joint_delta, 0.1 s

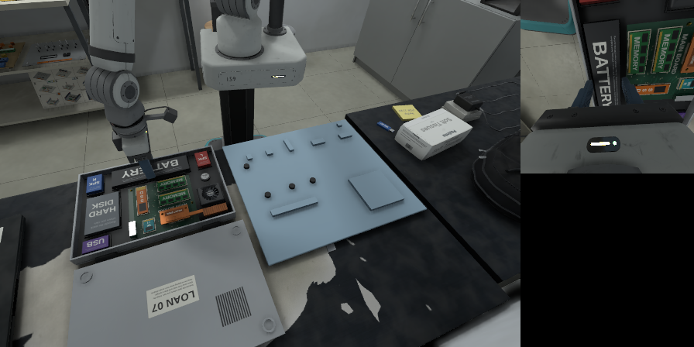R joints 35 42 111 -2 28 -133, 461 -282 43, -3 0 -100, 98 18 -3, 53. Torso joints 486. Base. Camera 942 -93 536, -64 13 -76, 17 99 3

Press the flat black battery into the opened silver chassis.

R506496510522482474500 B500500500
